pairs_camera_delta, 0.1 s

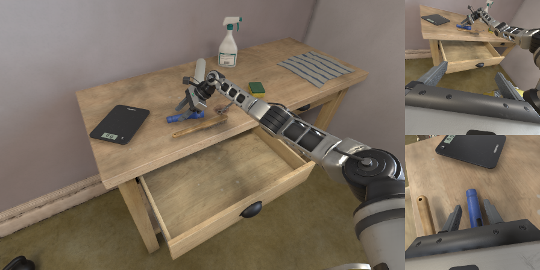R -96 -90 927, -70 57 43, -27 -77 59, 51. L 31 283 300, 4 -36 93, 100 -6 -6, 110. Camera 1505, 1 -72 -70

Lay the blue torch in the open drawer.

R: position x=-5 y=+9 z=+9 rotation rx=+0.1 ry=+0.1 rz=+0.0 | L: position x=+0 y=+0 z=+0
